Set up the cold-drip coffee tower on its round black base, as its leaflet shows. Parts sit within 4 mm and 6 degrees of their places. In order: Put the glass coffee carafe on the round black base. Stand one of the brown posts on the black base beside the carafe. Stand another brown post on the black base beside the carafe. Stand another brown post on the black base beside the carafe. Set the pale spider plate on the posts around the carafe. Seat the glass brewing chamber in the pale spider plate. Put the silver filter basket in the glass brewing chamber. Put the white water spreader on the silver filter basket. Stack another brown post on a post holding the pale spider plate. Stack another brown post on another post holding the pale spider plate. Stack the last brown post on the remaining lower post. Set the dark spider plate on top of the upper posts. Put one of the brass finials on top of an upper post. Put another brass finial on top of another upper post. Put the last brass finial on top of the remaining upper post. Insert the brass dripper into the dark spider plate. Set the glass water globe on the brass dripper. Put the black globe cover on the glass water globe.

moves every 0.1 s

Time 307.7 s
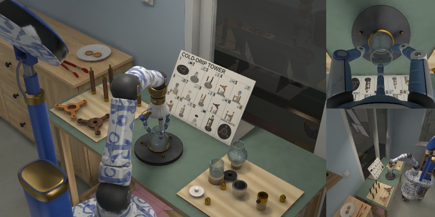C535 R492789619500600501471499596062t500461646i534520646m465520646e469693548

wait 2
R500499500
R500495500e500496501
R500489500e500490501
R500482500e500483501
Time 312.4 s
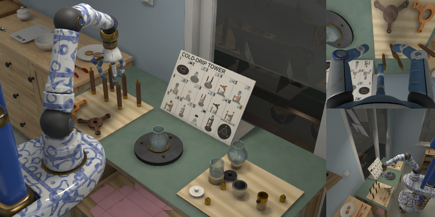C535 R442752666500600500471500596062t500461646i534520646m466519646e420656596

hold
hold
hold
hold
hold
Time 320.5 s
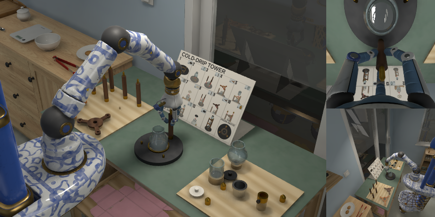C535 R505787633498600500470500595016t500485645i516509646m487508646e458673594

hold
R500499500i480490488m519491489
hold
hold
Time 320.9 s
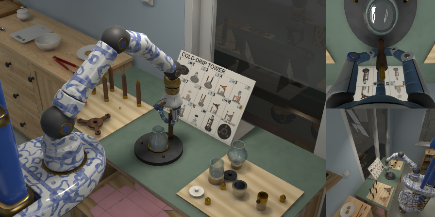C535 R505787633498600500470500595016t500485645i516509646m487508646e458673594

hold
R500500500
hold
Rt500510496i486493493m514493493
Rt500503499i496498498m504498498
Rt500499500i501500500m499500500
Rt500499500i501501500m499501500
Rt500498500i501501500m499501500
Rm499501500
Rt500499499
hold
R499498500t500498500i502501500m498501500
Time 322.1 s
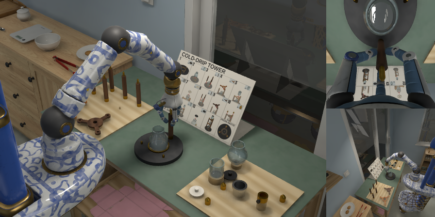C535 R505787633498600500470500595022t500482645i518510646m484509646e458673594

R500493500t500495501i504502500m495502500
R500484500t500494501m495502500
R500472500i501501500m496502500
R500462501t500496500i501501500m497502500
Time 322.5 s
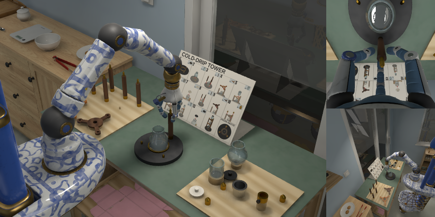C535 R505778633498600500470500596032t500476646i521512646m479512646e456670592

R498462504i501501500
R495466510
R487474523501500500500
R480480536
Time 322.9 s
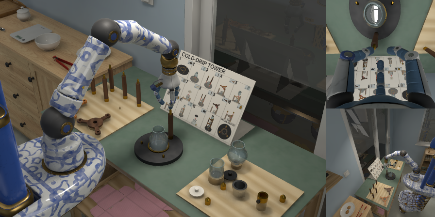C535 R501765640499600501471499596035t500474646i522513646m478513646e451664590

R475487544501500500500
R474493546501500500500
R474497546502500499500
R474499546
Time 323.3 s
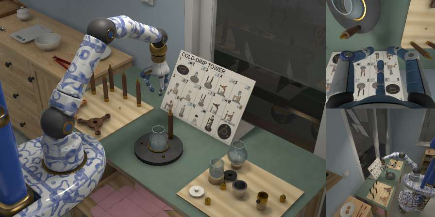C535 R491762659500600502471498596035t500474646i522513646m478513646e446667597

R473501546502500499500
R474503547502500499500
R474504546502500499500
R474505546502500499500
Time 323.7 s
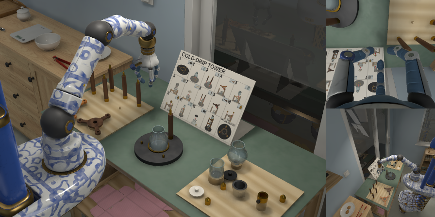C535 R481763676501600504471497596035t500474646i522513646m478513646e442674607

R474507546502500499500
R475508544502500499500
R478509538
R482509531502500500500
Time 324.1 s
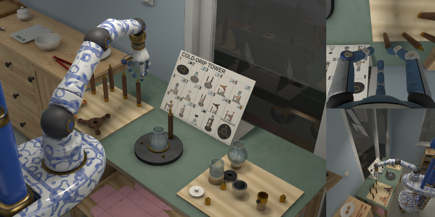C535 R470766694502600505471496595035t500474646i522513646m478513646e438685618

R489509520
R494507512
R498504504
hold
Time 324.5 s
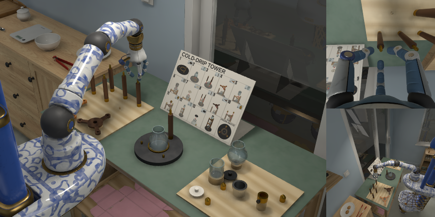C535 R467770700502600506471494595035t500474646i522513646m478513646e437691622

hold
hold
hold
R500505500
R500512500
